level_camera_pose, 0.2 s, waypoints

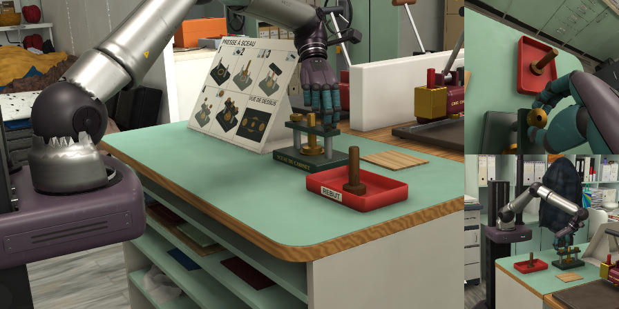R 188 273 1208, -1 100 0, 8 0 -100, 21, tips 15 28 125, 24 64 125, 7 64 126, -10 43 56, -22 42 51. Camera 382, -2 27 96, 100 7 0
R547568552499600500508500400021t500500500i500500500m500500500r500500500l500500500

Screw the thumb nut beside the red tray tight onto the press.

R547568552499600500513500401008t499500500i500499500m500499500
